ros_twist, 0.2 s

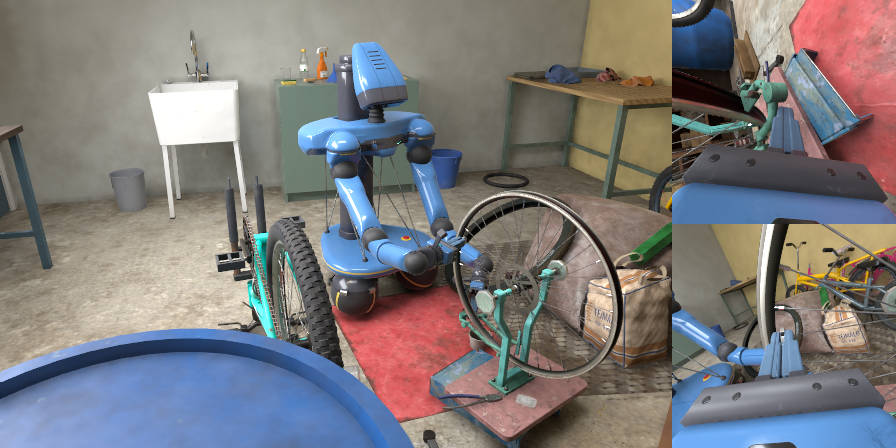R 670 -158 544, -7 100 2, 99 7 -14, 5. L 701 -97 240, 41 -73 -54, -27 47 -84, 0. Base. Camera 1731 -1415 1270, -76 53 -38, 58 81 -2

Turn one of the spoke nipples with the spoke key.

right_twist: {linear: {x: -0.004, y: -0.002, z: -0.024}, angular: {x: 0.82, y: 0.07, z: -0.11}}
right_gripper: {position: 0.000}
left_twist: {linear: {x: 0.000, y: 0.000, z: 0.000}, angular: {x: 0.00, y: 0.00, z: 0.00}}
left_gripper: {position: 0.000}
cmd_vel: {linear: {x: 0.000, y: 0.000}, angular: {z: 0.00}}
